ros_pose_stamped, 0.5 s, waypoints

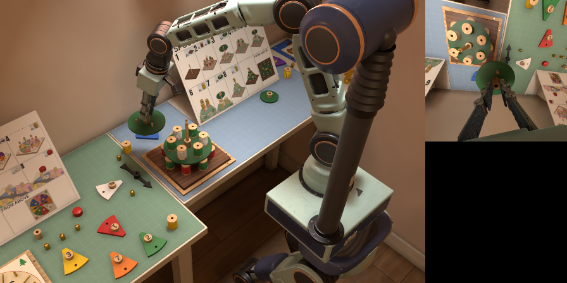R 514 252 229, 25 12 -96, -42 91 0, 20. Base. Camera -401 780 1125, 54 -46 -70, -65 -76 0
pose: {position: {x: 0.5137, y: 0.2525, z: 0.2286}, orientation: {x: -0.214, y: 0.967, z: 0.031, w: 0.136}}
gripper: {position: 0.0198}
base: {forward: 0.0000, left: 0.0000, turn_left: 0.000}

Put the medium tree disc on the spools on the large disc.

pose: {position: {x: 0.4872, y: 0.2093, z: 0.2426}, orientation: {x: -0.211, y: 0.968, z: 0.026, w: 0.130}}
gripper: {position: 0.0122}
base: {forward: 0.0001, left: 0.0006, turn_left: 0.000}
